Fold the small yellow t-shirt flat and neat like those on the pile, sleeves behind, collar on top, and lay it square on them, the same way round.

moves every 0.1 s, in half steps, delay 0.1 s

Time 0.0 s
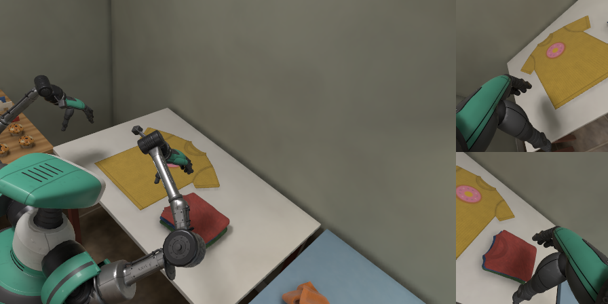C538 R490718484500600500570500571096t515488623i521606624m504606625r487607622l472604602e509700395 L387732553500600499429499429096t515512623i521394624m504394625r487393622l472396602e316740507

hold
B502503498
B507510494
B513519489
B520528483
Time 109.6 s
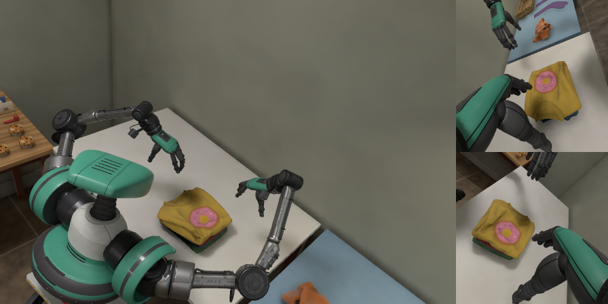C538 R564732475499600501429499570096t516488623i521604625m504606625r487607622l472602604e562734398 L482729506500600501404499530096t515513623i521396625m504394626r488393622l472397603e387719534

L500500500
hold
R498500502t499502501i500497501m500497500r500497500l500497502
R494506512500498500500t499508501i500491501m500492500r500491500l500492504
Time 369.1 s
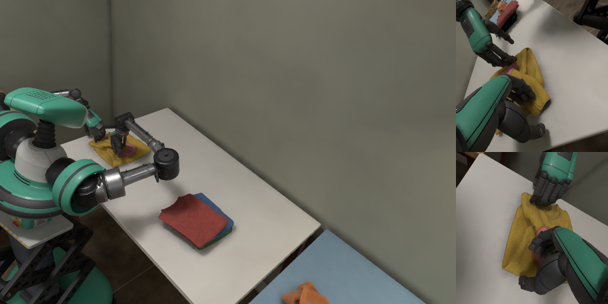C538 R420783580512596476453527584052t515513624i521580625m504580625r488581621l472583609e484728508 L383791610507600503422504562052t515486624i521419625m504420625r488419622l473417609e287750590

R486496512496524496500
R486496512496522498500
R488498510496520498500
R492500510496520498500
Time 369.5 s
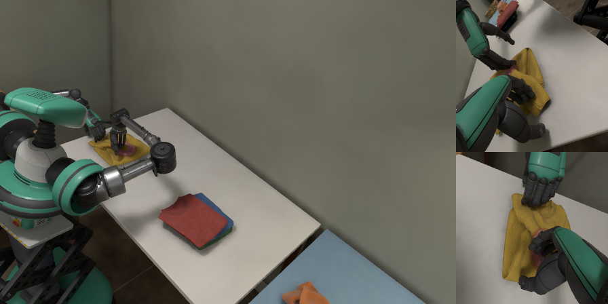C538 R417782582509595470468531590052t515513624i521580625m504580625r488581621l472583609e480726513 L383791610507600504422504562052t515486624i521419625m504420625r488419622l473417609e287750590

R494502508498516498500
R494506504498510498500
R496512504498506498500
R496516504500506500500
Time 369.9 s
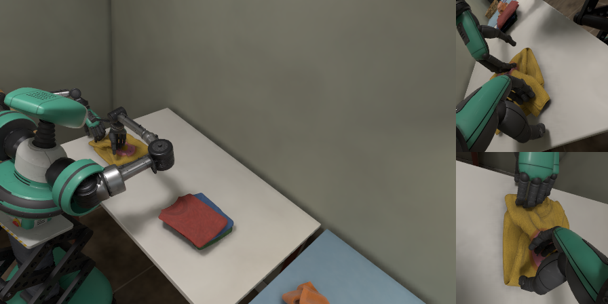C538 R416783584508594467478534592052t515513624i521580625m504580625r488581621l472583609e477725516 L383791610507600503422504562052t515486624i521419625m504420625r488419622l473417609e287750590

R496516502500506500500
R498516500500504500500
R498514500498504500500
R498512500498504500500
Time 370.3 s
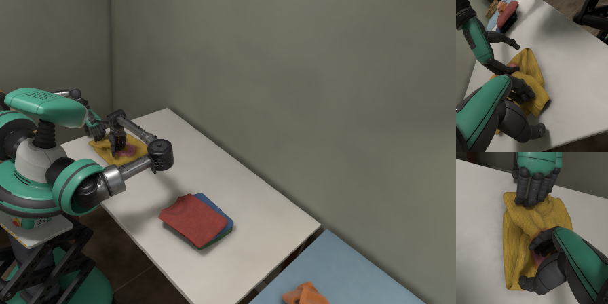C538 R415787584506594467482534592052t515513624i521580625m504580625r488581621l472583609e477726517 L383791610507600503422504562052t515486624i521419625m504420625r488419622l473417609e287750590

R498508498
R496504494
R496500490
R496498490
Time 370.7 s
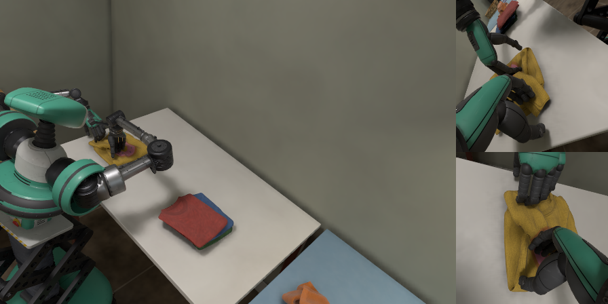C538 R414788583506594466483535592052t515513624i521580625m504580625r488581621l472583609e476727518 L383791610507600503422504562052t515486624i521419625m504420625r488419622l473417609e287750590

R496498492
R496500492
R496500492e500492498
R496500490
